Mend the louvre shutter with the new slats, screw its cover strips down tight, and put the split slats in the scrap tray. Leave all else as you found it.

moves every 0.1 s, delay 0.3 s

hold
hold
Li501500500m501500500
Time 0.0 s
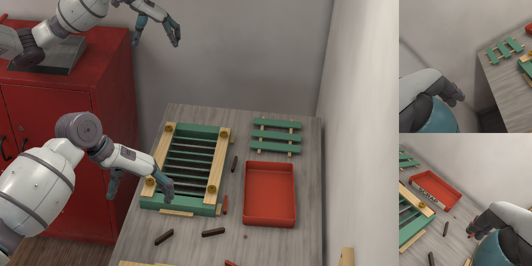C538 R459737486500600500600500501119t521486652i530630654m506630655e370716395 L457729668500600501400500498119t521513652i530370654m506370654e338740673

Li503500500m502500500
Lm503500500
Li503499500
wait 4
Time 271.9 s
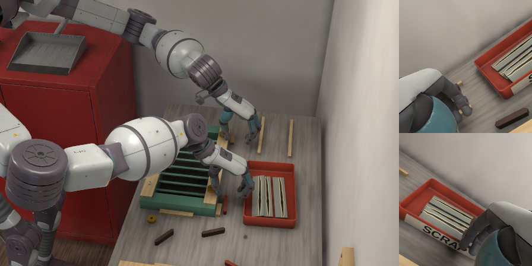C538 R518773525500600500599500483040t518529653i533589655m510589654e412687451 L528772588501600500401500516043t524474653i534410654m509411655e439728690

R492501501t502488502 Lt494505501
Rt502487502e501497500
Rt502485502 Lt492508500
Rt502485502 Lt491508500
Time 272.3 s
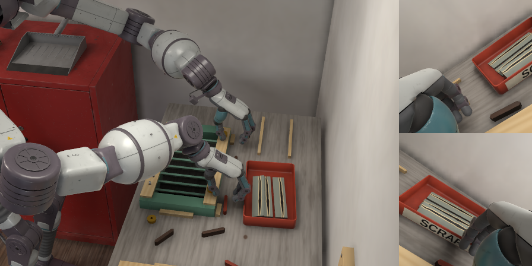C538 R514772523500600500599500483036t523533652i533589655m510589654e409687448 L523772589501600500401501516041t525472653i534410654m509411655e437728692

R499501502t502484501 L499501501
R504500499t502484501 L499501495t490508500
R507496497t502484501 L499498491
R506491498t502487501 L499491493t492508500
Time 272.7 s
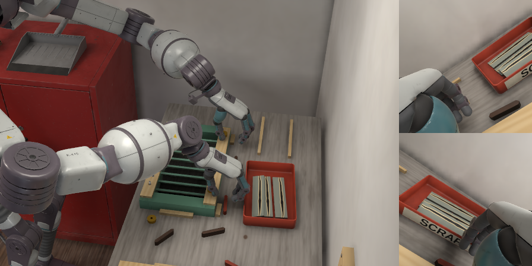C538 R515772523500600500599500483038t522531653i533589655m510589654e409686448 L523772589500600500401500516042t525472653i534410654m509411655e437728692

R498487502t502493500 L498486500t497504500
R482490511t501498500 L491488511t501499500e497491514
R470496518500497500500t499507500 L485496519500498500500t506495500
R471500518500488500500t498510500e490497490 L485500519500491500500t506494500
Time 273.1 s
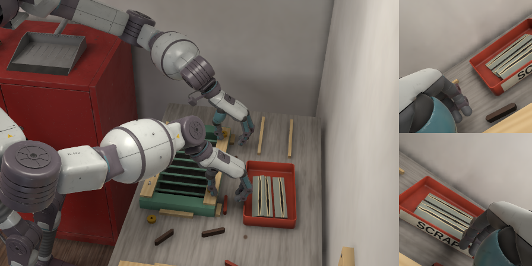C538 R517770522500600500599500484053t523516654i533589655m510589654e410685448 L523770586500600501401500516049t515480653i534410654m509411655e438728690

R481501512500478500500t498510499e489492488 L490501513500484501500t505495500
R492501504500469501500e490485488 L496501505500477501500
R498502500500463501500e493481490 L500501500500473500500
R501500499501464501500e500473495 L500502498501473500500
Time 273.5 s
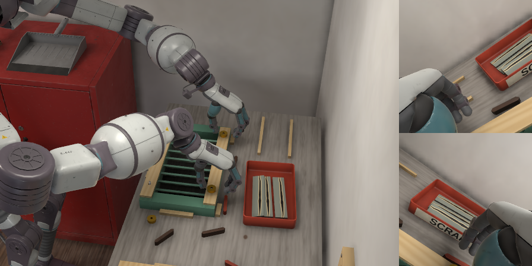C538 R507768528501600499600499494047t522522654i533589655m510589654e406684444 L518768593501600500400501508045t520476653i534410654m509411655e435728695

R501500499501469501500 L500503498501476500500
R502498499501473500500e505478502 L500503499501479500500
R501499499501474500500 L501504500501481500500
R502499498501475500500 L501503499501484500500
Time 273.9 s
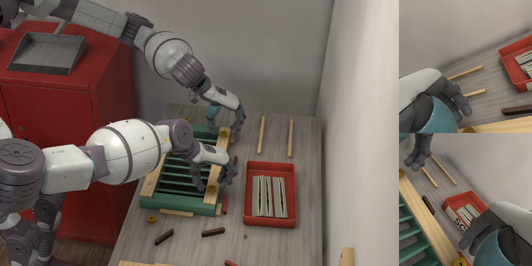C538 R505769529500600499591501541042t522527653i533589655m510589654e405675442 L517769593500600500404500473043t521474653i534410654m509411655e437733686

R502500499501475501500 L500504499501487500500
R502501499500475501500e500527503 L500504499501490500500
R502500501500473500500e499539505 L500504499501491500500
R500501500500469500500e501549511
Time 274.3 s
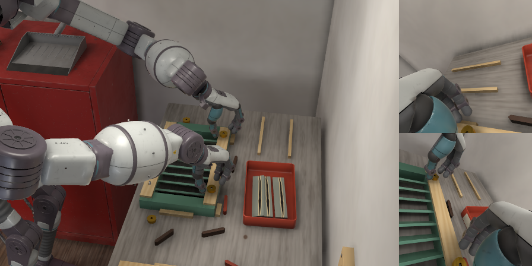C538 R505768528500600499571500570042t521527653i533589655m510589654e407673443 L517770594501600500413500450043t521474653i534410654m509411655e438737678

R501499500501464500500e507547519 L500500500500498500500
R501500499500459501500
R501502500500454501500
R502502501499452501500
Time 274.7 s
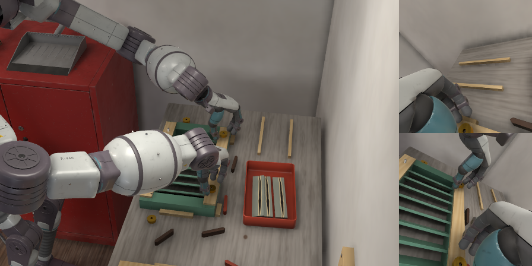C538 R506768529501600499537501593042t521527653i533589655m510589654e407690447 L517771593501600501419501442043t521474653i534410654m509411655e438738676

R501505501499451501500
R500506501499455501500e536497544
R501506500498464501500e529494537
R501504499498477501500e519495526
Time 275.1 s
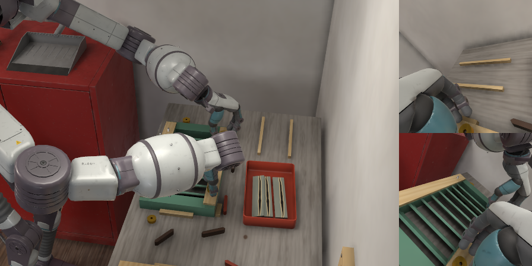C538 R506769528501600501475500597042t521527653i533589655m510589654e419696462 L517771594501600501419501442043t521474653i534410654m509411655e438738676

hold
L500500499
hold
R500501500499500500500
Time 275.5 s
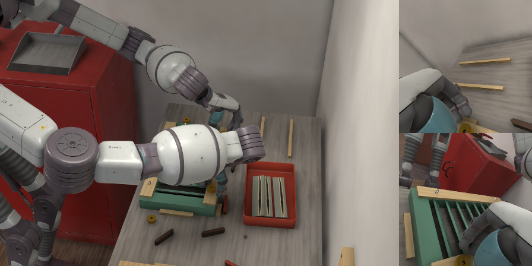C538 R506771529500600501435499576042t521527653i533589655m510589654e426695472 L517771594501600500419501442043t521474653i534410654m509411655e438738676

hold
hold
R501500500 L500500501
R501501499 L501500501
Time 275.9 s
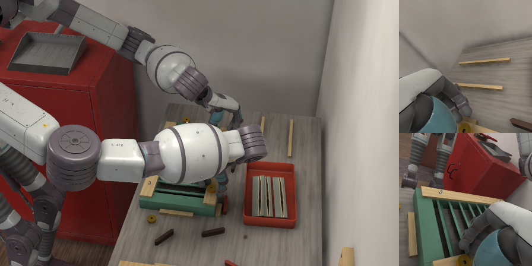C538 R506771528500600500435500576042t521527653i533589655m510589654e427695473 L517771593501600500419501442043t521474653i534410654m509411655e438738675

hold
hold
hold
R499501502i500498500m500498500 L498501502t500498500m500502500
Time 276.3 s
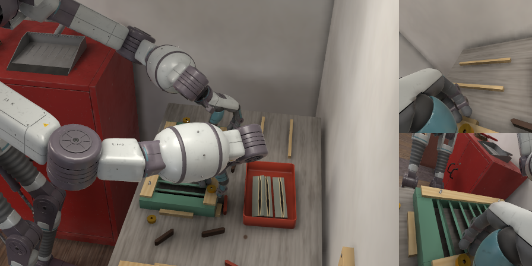C538 R506771528500600500435500576042t521527653i533589655m510589654e427695473 L517771594501600500419501442043t521474653i534410654m509411655e438738676

R498503503t500503500i500495500m500495500 L497503503t500495500i500504501m500506500
Ri500495500 L497503503t500495500
R500501501500501500500t500504500i500495500m500495500 L499501501500501500500t500495500i500505500m500506500
R500500500500510500500t500504500i500495500m500495500 L500500500500510500500t500495500i500506500m500506500e500493513
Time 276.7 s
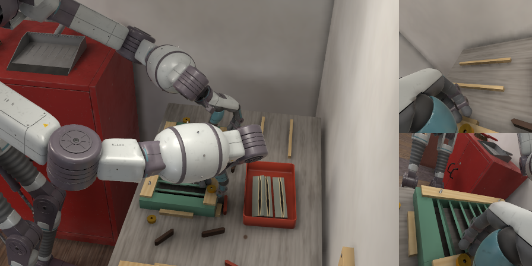C538 R506772529500600500435500576040t521527653i533587655m510588654e427695473 L517772594501600500419501442040t521472653i534411655m509413655e438738676

R500501500500521500500i500495500m500495500 L501500499500521500500t500495500i500507500m500506500
R499501499500535500500t500504500i500495500m500495500e475504466 L501500500500535500500t500495500i500506500m500506500
R500500499500545499500t500504500i500495500m500495500 L500500499499546500500t500495500i500507500m500506500
R500500498501550499500t500504500i500495500m500495500e462500454 L500500500499551500500t499500500i500507500m500501500e490472550
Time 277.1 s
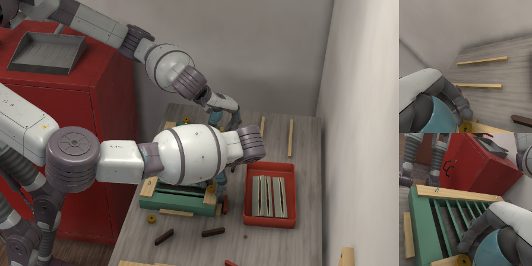C538 R506772529500600499446500584029t522531653i533581655m510581654e424696470 L517772594501600501412501453026t522466654i534418655m509421655e437736681

R501500499501550499500t500504500i500494500m500495500 L501499500498552500500i500506500
R501500499501547499500t500504500i500494500m500499500 L502499500498551501500t499498499i500502499m500501499
R501500499501542498500t500504499i500497499m499497499e473489471 L501500501498548501500t500491498i499504498m500505498
R500500498501537498500t501513497i498495498m499493497 L501500501498544500500t500490498
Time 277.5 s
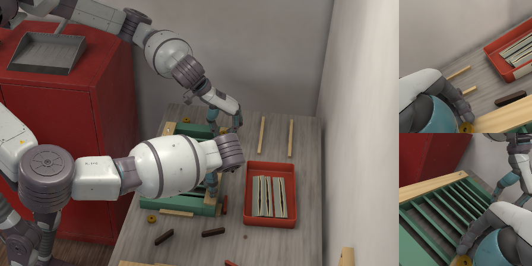C538 R506772529499600498508502600021t522535653i534575655m510577655e412696454 L517772594501600502402500518021t522465654i534425656m509423655e434726698

R500500498501534498500t503522493i498491496m499489495 L502499501498541500500t500490498i499504499m500505499
R501501499501531499500t504523492i497488495m499487494 L502499501498538500500t499490498
R501500499501528499500t503516495i498491497m499491496e494489491 L502499501498536501500t498490497i499505498m499506498
R501500499500527499500t504514496i498493497 L502499500499536501500t497489497i499506498
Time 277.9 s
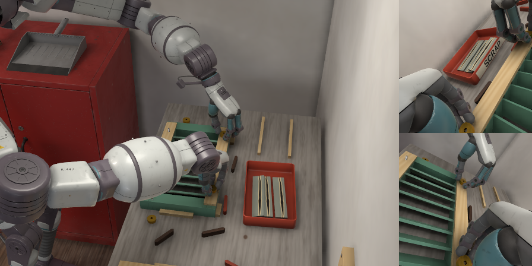C538 R506772529499600499558501581016t520538653i534573655m509575654e403691444 L517772594501600502431499573018t523463653i533426655m509424655e435717706

R501500499500528499500t504517495i498492497 L502499500499538501500
R501500499500531500500t505520494i498490496m500490495 L502499500500541500500t497487496i499507498m500506497
R501500499500534500500t505522493i498489496m500488495 L502499500500543500500
R502500499500539499500e502519508 L502499500500547500500t495486496i499509497m500507497e525497462
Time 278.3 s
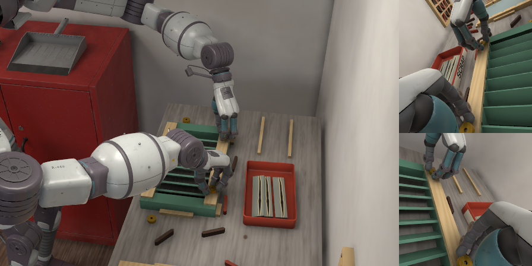C538 R506772529500600500585501553015t520538652i534573654m508575654e401689442 L517772594501600501476499597017t524463653i533425655m509425655e439714703

R502500499499544499500t507522493 L502499500500549501500
R502499499499548499500t509522493e515521521 L501499499500543501500t493485496i498510497
R502500498499550500500 L500499499501532501500i498512496m500506497
R501499498499543500500t512523493i497492497e521516526 L499499500501518501500t495484495m500505498
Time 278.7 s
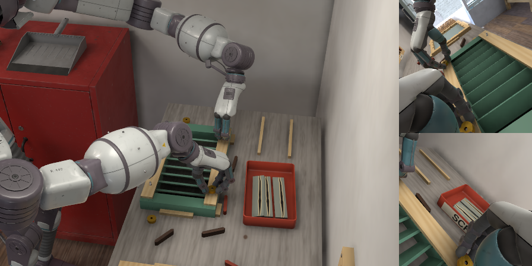C538 R506772529500600500600500504015t517538652i534572654m509576654e402696445 L517772594501600500538500593015t524461653i534424655m509427654e448714690

R500499500499532500500 L499499500
R501500501499518500500t514525493i497491497m499491496 Lt495482494i498513496m500505498
R500500501 Lt494481493m500506497
R500500500 Lt494480493i497514495
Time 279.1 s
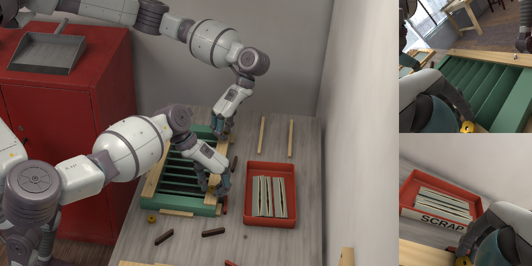C538 R506772528500600501586500449015t516537652i534572654m509573654e408703454 L517772594500600500563500578015t524461653i534424655m508428654e453713681

R500500500499500500500
Lt494479493i497515495m500507497
Lt494478493
R501500499500505501500 L499499500500505500500t494477492i497516495m500508497
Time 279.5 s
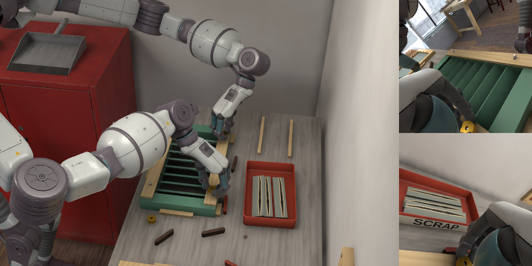C538 R506772528500600500582500443015t518538653i534572654m509574654e410704455 L517772594500600500563500578014t524461653i534424655m508428654e453713681

R501500499500513501500 L499499500500513499500
R501501499500519500500t512524492i498490496m499489495e512505515 L500499500500519499500
R500501499500521500500 L500499500500521500500e511492480
R500500499499517500500 L500499500501517501500
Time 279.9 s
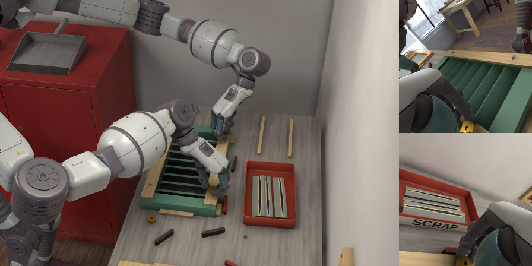C538 R506772529500600500578500438015t518538653i534572654m509574654e411705457 L517772594500600500568500573014t524461653i534424655m508428654e454712679

R500500499499510501500 L500499500501510500500t492477491i497517494
R500501499
Rt515525492
hold
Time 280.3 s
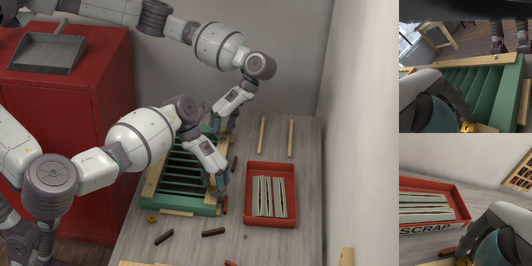C538 R506772529501600500563500423015t517538652i534570653m508575654e414707462 L517772594500600500582500557014t525461653i534424656m508429654e457710673

L499499501500502500500
L499499501500510500500t491477491
L499500501500518500500
Rt516525492m499488494 L499500500501523500500
L499499500501522500500t490477491m501506496
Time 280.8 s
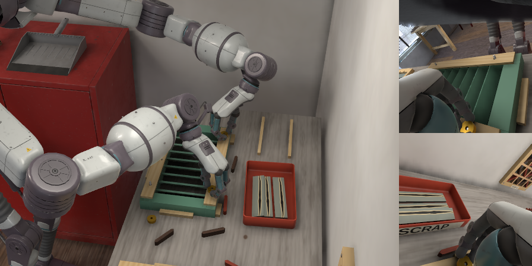C538 R506772529500600500563500422015t517538652i534570653m509575654e414707462 L517772594500600500583500555014t525461653i534424656m508429654e457710672

L499499501501515500500
hold
Rt517525492 Lt494477492m501504498
Lt503479494i497519493m500505498
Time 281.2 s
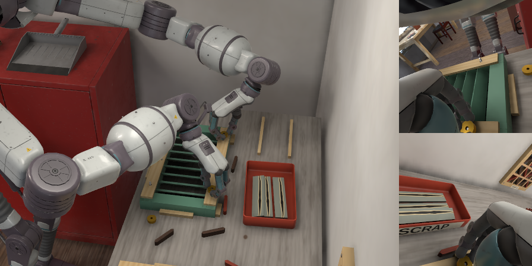C538 R506772529500600500563500422015t518537653i534570653m508574654e414707463 L517772594500600500595500530014t525461653i534424656m508430653e460708665

L500499502500501499500
hold
Lt504479494i497520493
Rt505513496i498496498m500494497 Lt502489497i498510497m500502499
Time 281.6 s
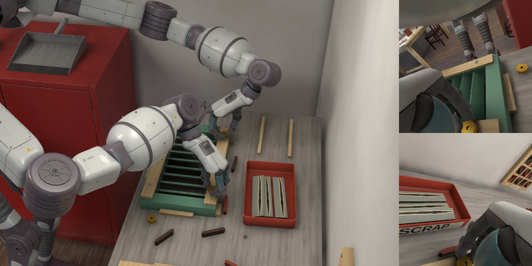C538 R506772529500600500563500422015t518537653i534570653m508574654e414707463 L517772593500600500596500528010t514458652i534424655m509431653e460708665

Rt490496501i501502501m500501501 L500499503t500500499i499500500m500500499
R499499498t490495501i501503501 L500498503t500501500i499499500m500499500
Rt490497500m500502500
R498500499t492500499i500503500m500502500 L500497502t500501500i500500499m500499500
